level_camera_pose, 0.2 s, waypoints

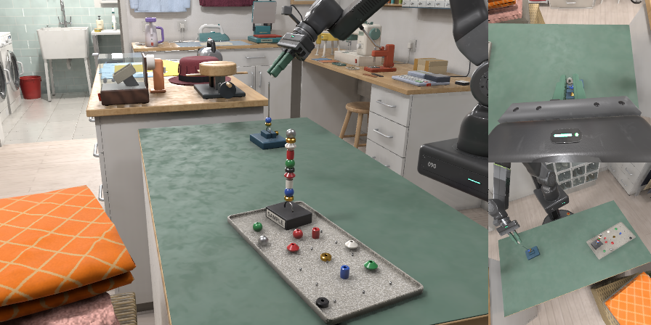R 83 195 1312, -64 72 -27, -39 0 92, 12. Base. Camera 407, 0 34 94, 100 0 0
R521549578436572473461500592012 B500500500

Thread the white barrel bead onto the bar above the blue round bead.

R518550577436572473461500592000
